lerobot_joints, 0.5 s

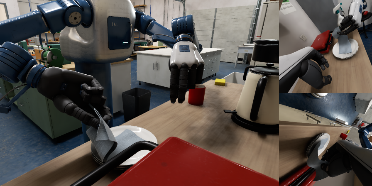R joints -30 67 24 113 -70 40 33, 653 -518 128, 95 4 -31, -17 91 -39, 0, tips 24 59 175, 35 76 178, 8 73 176, -14 61 79, -31 59 72. L joints 62 10 -65 94 50 -70 18, 702 -219 133, 4 -5 -100, -56 83 -7, 32, tips 21 -40 176, 34 -93 178, 9 -93 178, -14 -57 94, -30 -56 84. Torso joints 451. Camera 989 -747 344, -62 71 -32, 75 66 0
{"right_j1.pos": -30.2, "right_j2.pos": 67.4, "right_j3.pos": 23.6, "right_j4.pos": 113.0, "right_j5.pos": -70.2, "right_j6.pos": 39.8, "right_j7.pos": 33.3, "right_grip.pos": 0, "right_thumb_x.pos": 24.4, "right_thumb_y.pos": 59.0, "right_thumb_z.pos": 174.9, "right_index_x.pos": 35.1, "right_index_y.pos": 76.5, "right_index_z.pos": 178.3, "right_middle_x.pos": 8.4, "right_middle_y.pos": 73.1, "right_middle_z.pos": 176.4, "right_ring_x.pos": -14.2, "right_ring_y.pos": 61.2, "right_ring_z.pos": 79.4, "right_little_x.pos": -31.3, "right_little_y.pos": 59.3, "right_little_z.pos": 72.4, "left_j1.pos": 62.4, "left_j2.pos": 9.6, "left_j3.pos": -65.4, "left_j4.pos": 94.3, "left_j5.pos": 49.8, "left_j6.pos": -70.2, "left_j7.pos": 17.8, "left_grip.pos": 24, "left_thumb_x.pos": 21.2, "left_thumb_y.pos": -39.6, "left_thumb_z.pos": 176.5, "left_index_x.pos": 33.6, "left_index_y.pos": -93.3, "left_index_z.pos": 178.0, "left_middle_x.pos": 8.6, "left_middle_y.pos": -93.4, "left_middle_z.pos": 177.8, "left_ring_x.pos": -13.9, "left_ring_y.pos": -57.2, "left_ring_z.pos": 93.5, "left_little_x.pos": -30.2, "left_little_y.pos": -55.8, "left_little_z.pos": 84.5, "t1.pos": 451.1}

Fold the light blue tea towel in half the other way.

{"right_j1.pos": -29.9, "right_j2.pos": 82.4, "right_j3.pos": 19.1, "right_j4.pos": 115.0, "right_j5.pos": -78.2, "right_j6.pos": 42.9, "right_j7.pos": 37.4, "right_grip.pos": 0, "right_thumb_x.pos": 24.9, "right_thumb_y.pos": 85.1, "right_thumb_z.pos": 163.5, "right_index_x.pos": 30.2, "right_index_y.pos": 59.7, "right_index_z.pos": 171.4, "right_middle_x.pos": 7.6, "right_middle_y.pos": 61.8, "right_middle_z.pos": 169.7, "right_ring_x.pos": -14.4, "right_ring_y.pos": 60.9, "right_ring_z.pos": 79.6, "right_little_x.pos": -30.7, "right_little_y.pos": 59.3, "right_little_z.pos": 72.4, "left_j1.pos": 62.3, "left_j2.pos": 9.6, "left_j3.pos": -65.4, "left_j4.pos": 94.3, "left_j5.pos": 49.9, "left_j6.pos": -70.2, "left_j7.pos": 17.8, "left_grip.pos": 24, "left_thumb_x.pos": 21.1, "left_thumb_y.pos": -39.9, "left_thumb_z.pos": 176.4, "left_index_x.pos": 34.0, "left_index_y.pos": -93.8, "left_index_z.pos": 178.2, "left_middle_x.pos": 8.6, "left_middle_y.pos": -94.0, "left_middle_z.pos": 177.7, "left_ring_x.pos": -14.0, "left_ring_y.pos": -57.2, "left_ring_z.pos": 93.5, "left_little_x.pos": -29.8, "left_little_y.pos": -55.8, "left_little_z.pos": 84.5, "t1.pos": 451.1}
